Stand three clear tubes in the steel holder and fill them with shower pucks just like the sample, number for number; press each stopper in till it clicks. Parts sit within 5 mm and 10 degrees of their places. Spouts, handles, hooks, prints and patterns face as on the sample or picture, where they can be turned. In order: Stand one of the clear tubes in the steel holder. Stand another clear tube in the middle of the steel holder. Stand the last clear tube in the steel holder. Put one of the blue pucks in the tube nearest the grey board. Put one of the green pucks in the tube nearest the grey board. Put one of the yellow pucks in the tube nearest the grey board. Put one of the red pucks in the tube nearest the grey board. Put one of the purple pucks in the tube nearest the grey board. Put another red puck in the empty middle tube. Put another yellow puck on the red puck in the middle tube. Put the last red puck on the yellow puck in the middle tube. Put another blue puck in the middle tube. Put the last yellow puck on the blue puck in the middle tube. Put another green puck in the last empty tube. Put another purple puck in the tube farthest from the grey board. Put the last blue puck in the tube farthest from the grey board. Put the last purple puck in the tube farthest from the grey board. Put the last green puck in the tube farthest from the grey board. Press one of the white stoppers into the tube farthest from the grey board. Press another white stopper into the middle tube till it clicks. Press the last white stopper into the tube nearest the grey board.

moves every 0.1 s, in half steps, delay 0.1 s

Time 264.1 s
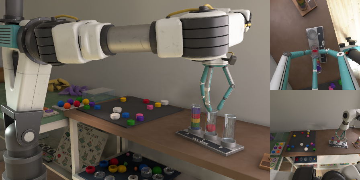C512 R565566484500600500400500508033t500477699i520511699m480511699e533502401

R491454516i503502500m498502500
R481452542m499501500
R471460572
R459482608e529482585
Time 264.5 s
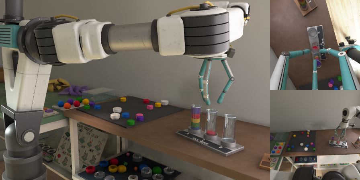C512 R563559489500600500400500508041t500473699i523513699m477514699e535500406

R450504635
R444520650
R443528654
R442532656
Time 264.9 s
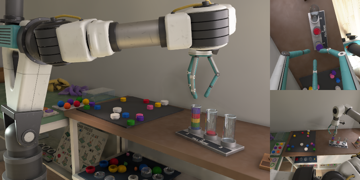C512 R555561512500600499400500508041t500473699i523513699m477514699e540498425

R442532656
R442534656e503508639
R440534655e494508640
R441532653e484506642
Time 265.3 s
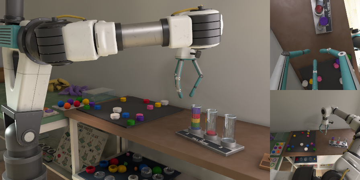C512 R547566534500600499400500508041t500473699i523513699m477514699e541499443

R441532653
R443532654
R442534656
R442534656
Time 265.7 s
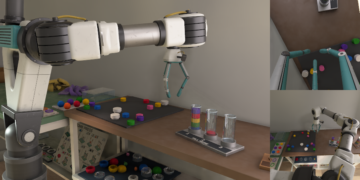C512 R538572559500600499400500508041t500473699i523513699m477514699e537500468

R444536652
R448540636
R456544616
R469548578
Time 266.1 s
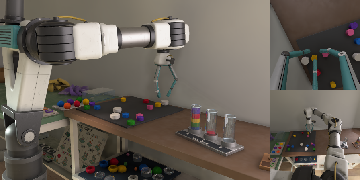C512 R529579586499600499400500508041t500473699i523513699m477514699e524505497

R482544545
R491530518
hold
hold
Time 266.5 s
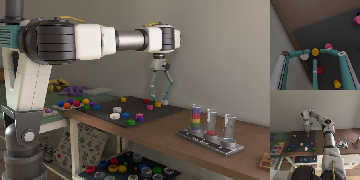C512 R527585592500600499400500508041t500473699i523513699m477514699e519508502

hold
hold
R496508499
R496518499
R496526499501500498500
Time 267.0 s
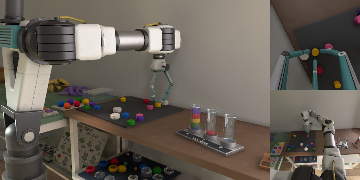C512 R527586592500600500400500508041t500473699i523513699m477514699e520509502

R496528499t500502500i498499500m502499500
R496522499t500507500i493496500m507496500
Rt500501500i498499500m502499500
R497504501t500505499i493496498m507496498
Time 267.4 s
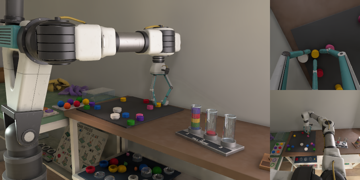C512 R527591591501600500400501508032t500478699i519511699m481511700e520511502

Rt500503500i497498500m503498500
hold
Rt500499500i499500500m501500500
R496492499t500503499i493497498m506497498
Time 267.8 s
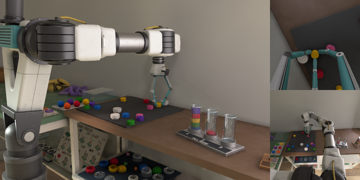C512 R527591592501600500400501508028t500479699i518510700m482510700e520511502

R496482499
R500460489t500505499m507496498
R505440476
R516428444
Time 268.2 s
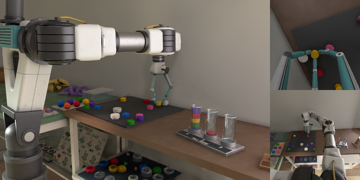C512 R527587590501600500400501508027t500480699i517510699m483510699e521509501

R529428410i493496498
R539436380m507497498
R546448359
R549458351
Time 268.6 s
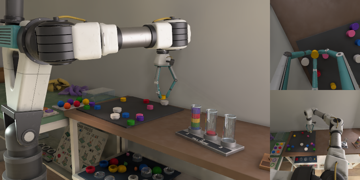C512 R532577577501600501400501508027t500480699i517509699m483510699e528504489

R550462348
R550462348
R550462348
R547464349
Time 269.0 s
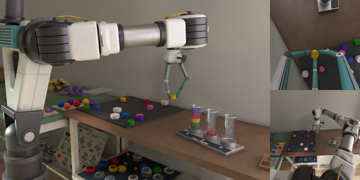C512 R541571552501600501400501508027t500480699i517509699m483510699e538501465

R549464350e512488356
R547464349e503488357
R550464348
R550464348
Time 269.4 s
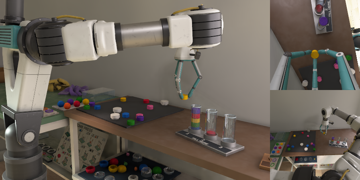C512 R550565524501600501400501508027t500480699i517509699m483510699e541498435

R550464348
R549464350
R546468353
R541480370
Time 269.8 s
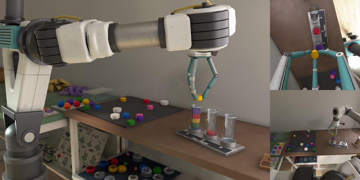C512 R558560502501600501400501508027t500480699i517509699m483510699e538499418

R535494391
R523512427
R513522458
R503520482
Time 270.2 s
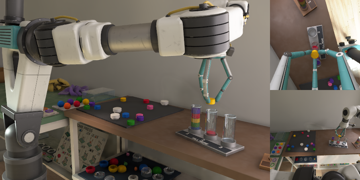C512 R564561485500600501400500508027t500480699i517509699m483510699e533501402

hold
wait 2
R497498501
hold
R497502501
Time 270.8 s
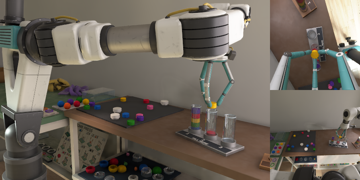C512 R564562484500600500400500508027t500480699i517509699m483510699e533502401

R499508502i493498498
R499514502e500500500
R499516502e499502497
R499514502t500502500i496498499m504498499e499502497
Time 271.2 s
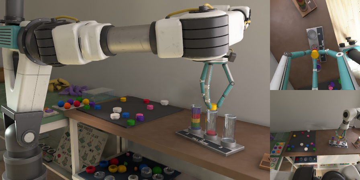C512 R565565484500600500400500508027t500480699i517510699m483510699e533502401

R497512501t500499500i500499500m501500500e499502497
Ri501500500m499501500
Rt500498500i502501500m498501500
R496496500t500498500m498501500
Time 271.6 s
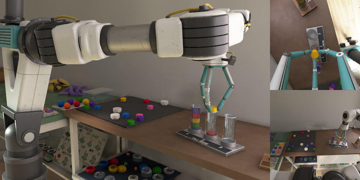C512 R565566484500600500400500508030t500478699i518510699m481511699e533502401

R496490500t500497500i502502500m498501500
R493482506t500496500i504503500m496502500
R488472519m496502500
R477472547
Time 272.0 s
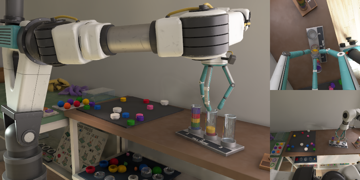C512 R564565485500600500400500508039t500474699i522513699m478513700e533501402

R465480581t500499500i501501500m499501500
R454496611
R442510634
R435520646501500498500
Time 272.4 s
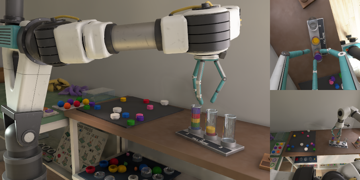C512 R558563500500600500400500508041t500473699i523514700m477513700e537500414

R432522654e525494626
R431524656503500497500
R431524656
R433526656
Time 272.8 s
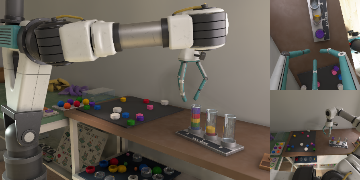C512 R549567522501600500400501508041t500473699i523514700m477514700e540499431

R434526655504500500500
R434524655
R432524654
R432524654503500497500
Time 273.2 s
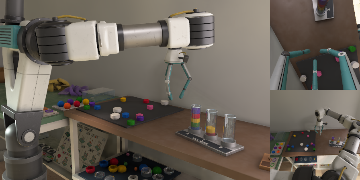C512 R539571547501600501400501508041t500473699i523514700m477514700e540500454

R431524656
R432526654
R432524654503500497500
R432524654
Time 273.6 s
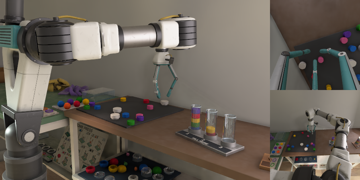C512 R528576573502600502400502508041t500473699i523514700m477514700e533502479

R432524654
R436526645
R443528632
R455530603
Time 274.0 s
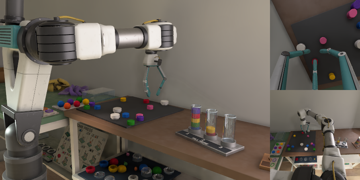C512 R518580598503600502400502508041t500473699i523514700m477514700e518505504

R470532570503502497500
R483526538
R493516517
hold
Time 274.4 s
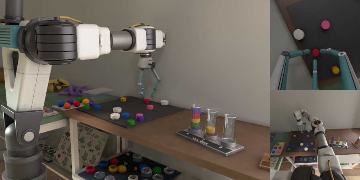C512 R513585610503600503400503509041t500473699i523514700m477514700e504509517

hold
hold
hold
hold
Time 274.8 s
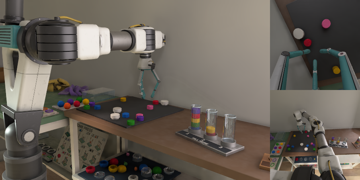C512 R513586610504600504400503509041t500473699i523514700m477514700e504509518

hold
R496498499
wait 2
R500486496
R505476493500498500500
R513474488501488498500
R519480484499476497500
